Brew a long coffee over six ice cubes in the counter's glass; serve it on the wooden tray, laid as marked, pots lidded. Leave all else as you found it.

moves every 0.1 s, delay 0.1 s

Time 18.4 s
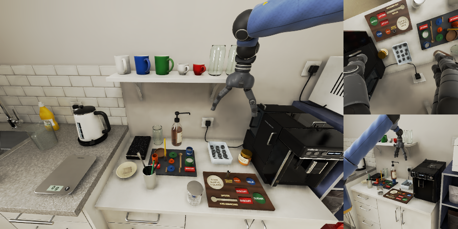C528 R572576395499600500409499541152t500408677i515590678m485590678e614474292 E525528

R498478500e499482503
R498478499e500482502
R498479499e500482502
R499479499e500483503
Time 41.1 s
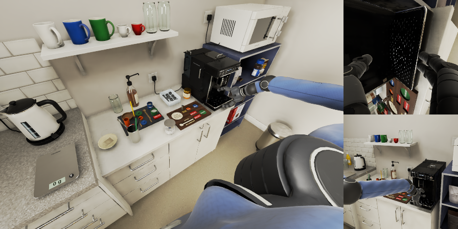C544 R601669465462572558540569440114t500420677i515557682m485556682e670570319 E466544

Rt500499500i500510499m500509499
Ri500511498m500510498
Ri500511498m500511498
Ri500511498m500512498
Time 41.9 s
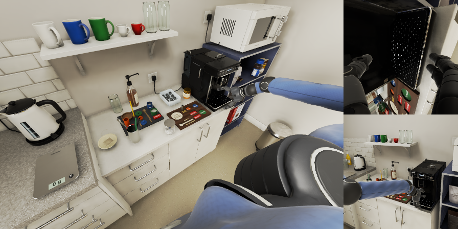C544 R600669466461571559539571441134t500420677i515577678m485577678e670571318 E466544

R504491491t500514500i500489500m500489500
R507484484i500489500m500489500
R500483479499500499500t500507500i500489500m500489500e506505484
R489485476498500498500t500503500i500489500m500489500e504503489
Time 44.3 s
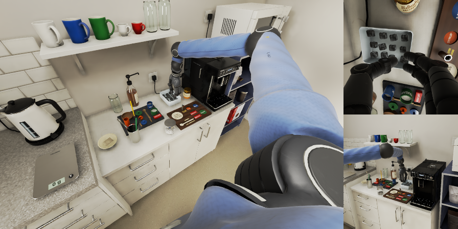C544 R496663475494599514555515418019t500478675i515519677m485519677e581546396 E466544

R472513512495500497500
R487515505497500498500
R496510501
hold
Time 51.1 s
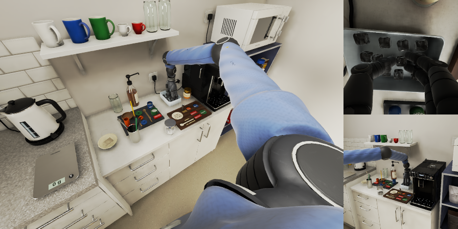C544 R497681484500600500556500417016t500479676i515518678m485519677e557556400 E466544

R494469495502498500500
R488471490505494500500
R473473482507490500500
R461476474509488500500
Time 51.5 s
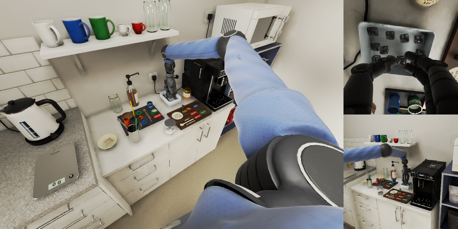C544 R491670480499600507562506422016t500479676i515518678m485519677e563549400 E466544

R451478469511485500500e500485499
R448480467512484499500e495484499
R447480466513483499500
R447481465513482499500
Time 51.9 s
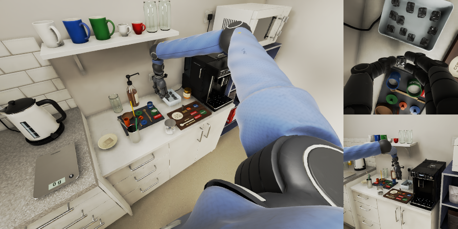C544 R469661467497597524579517441016t500479676i515518678m485519677e562542399 E466544

R447480464513481498500
R447480465513481497500e473486501
R446479467513480496500
R446479469513480495500
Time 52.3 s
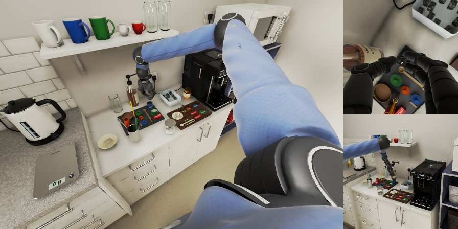C544 R446653453492590542593522470016t500479676i515518678m485519677e552535399 E466544

R444478473513480495500
R444478478513481494500e454486497
R442478484513482494500e450485495
R440478490513482494500e450487493
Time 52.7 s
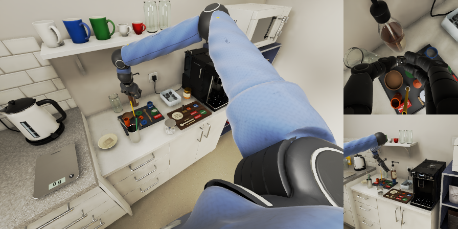C544 R421644444485582556599516502016t500479676i515518678m485519677e532528398 E466544

R439480498512483494500
R443484504511485494500
R451492507509488495500
R462500507507490496500
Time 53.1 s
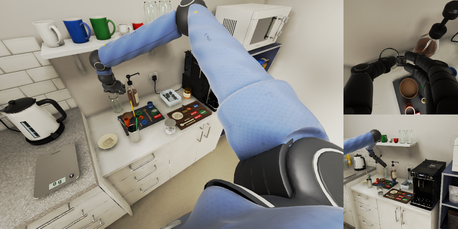C544 R397637446479574564596505526016t500479676i515518678m485519677e512525394 E466544

R477509505505493498500
R490514502504495499500
R498510500
hold
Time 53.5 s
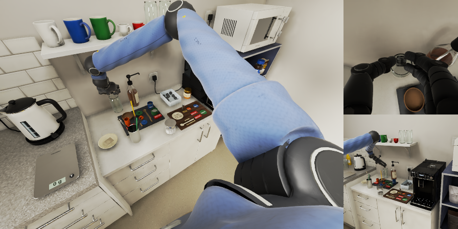C544 R390642448476571566594500534016t500479676i515518678m485519677e506528393 E466544

hold
R501503501
R502508503
R502506502
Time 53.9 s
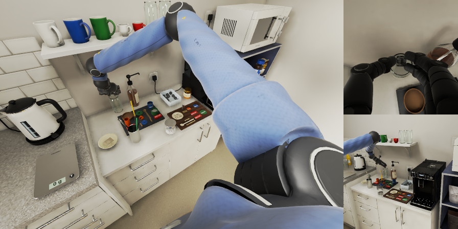C544 R390644449476571566594501534016t500479676i515518678m485519677e507529394 E466544

R501501500501500500500
hold
hold
Rt500504499i500497499m500496499
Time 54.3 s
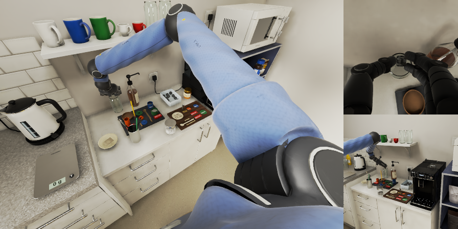C544 R391645449476570567594500534016t500479676i515518678m485519677e507530393 E466544

Rt500501500i500499500m500499500
Rt500499500i500501500m500501500
Rt500498500i500502500m500502500
Rt500498500i500503500m500502500
Ri500502500
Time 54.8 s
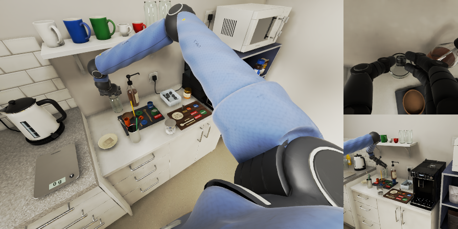C544 R391645449476571567594500534020t500477676i515519678m485520678e507530393 E466544

R500496498i500502500m500502500
R502488498499501500500i500503500
R506481496499502501500t500499500m500502500
R517481492498504503500
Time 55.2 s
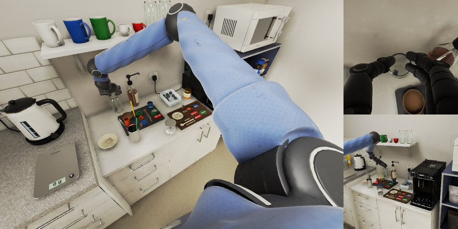C544 R391642449476571566594501533024t500476676i515522678m485522678e509527393 E466544

R531488489496507505500e528493505
R546497489494509506500
R555507489493511507500
R561514495491514508500
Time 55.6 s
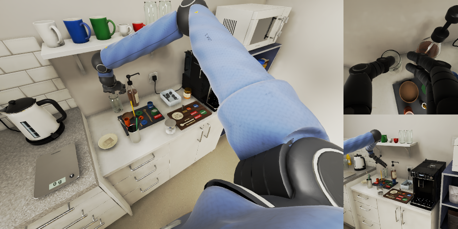C544 R407639445477573564597510522025t500475676i515523678m485523678e526526397 E466544

R561517502490515509500
R560518510488516508500e557516505
R559518517487517507500e553515502
R556517522486517507500e547518501
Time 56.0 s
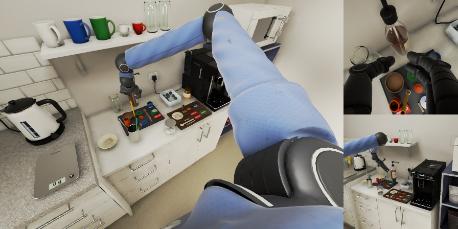C544 R433647447481580556597525497025t500475676i515523678m485523678e550532399 E466544

R554517526485518506500e545519499
R554516530484519505500e534518499
R553516531483518504500e526517499
R552516532483518502500e518515499
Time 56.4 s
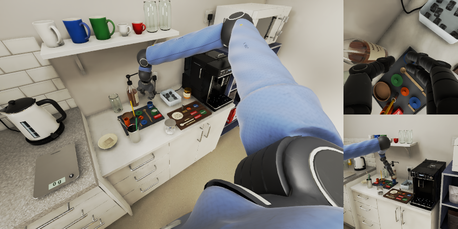C544 R457655459487590541589528465026t500475676i515523678m485523678e566538398 E466544

R552515532482518501500e507516501
R547516529483516499500e495516503
R541516525485514498500e486514504
R527517517488511498500
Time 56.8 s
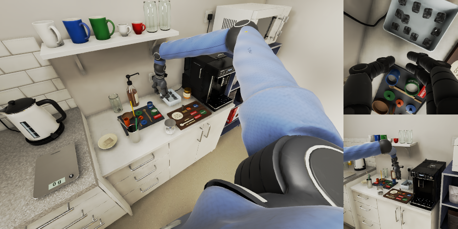C544 R478663472494598518576516438026t500475676i515523678m485523678e567544399 E466544

R514516509493507498500
R505508502497503498500
R501501498
hold
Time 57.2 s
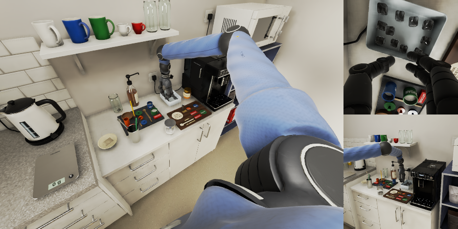C544 R485669476497600508571507430026t500475676i515523678m485523678e563547399 E466544

hold
hold
hold
R499499499
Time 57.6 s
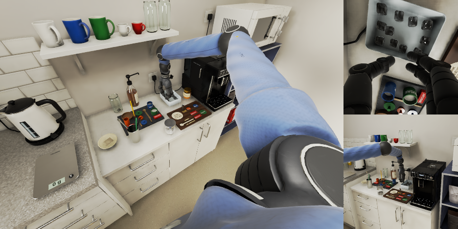C544 R484669476497600508571508430026t500475676i515523678m485523678e563547400 E466544

hold
R499498499
hold
hold
hold
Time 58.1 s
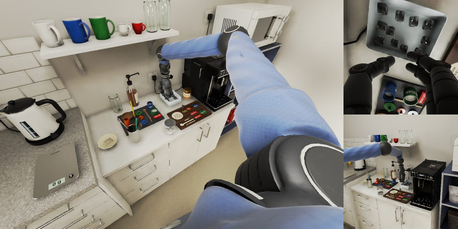C544 R484669476498600508571508430026t500475676i515523678m485523678e562547400 E466544

R504499509498494499500t500495500i500505500m500505500
R507501519496487498500
R507507523495485498500
R506512520496487498500
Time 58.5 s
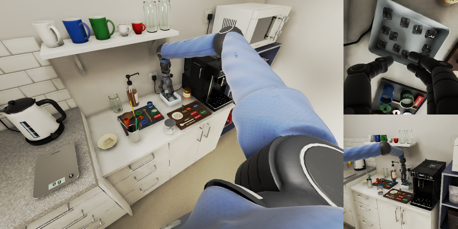C544 R486671483499600503581503441034t500471676i515528678m485528678e553548401 E466544

R505517511497492498500
R502517503499496499500
R501513499
R501508498
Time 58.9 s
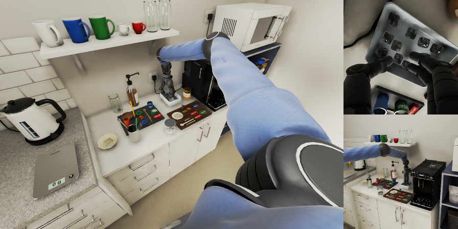C544 R488678487500600499585499448034t500470676i515528678m485526676e546553401 E466544

R501510498m500503502
R500512499m500505503
R500514499m500508505
R500516498m500511507
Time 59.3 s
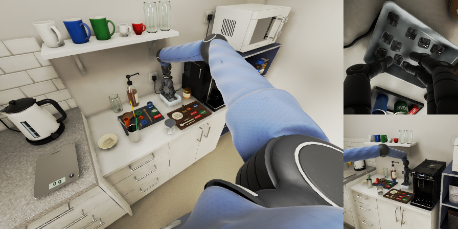C544 R488679488500600498585499448031t500470676i515528678m485519672e544555402 E466544

Rm500515508
R501514498m500518510
Rm500522510
Rm500525511
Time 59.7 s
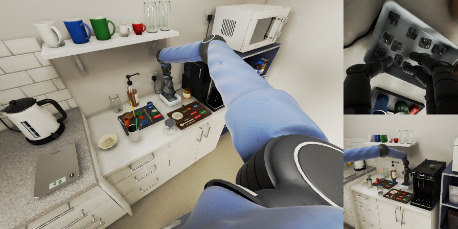C544 R488679488500600498585499448029t500470676i515528678m485515671e543555403 E466544

Rt500504500i500496500m500515510
Rt500511500i500489500m500504508
Rt500502500i500498500m500510507
Rt500505499i500495499m500507505
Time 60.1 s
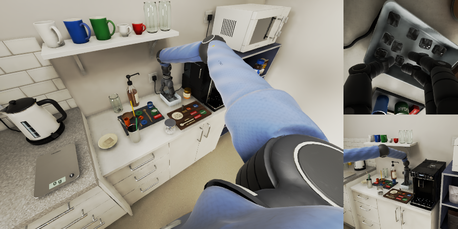C544 R488683487500600498585499448020t500478676i515522678m485520678e543557402 E466544

Rt500503499m500498499
Rt500505499i500495499m500495499
Rm500495499
Rt500505499i500496499m500495499
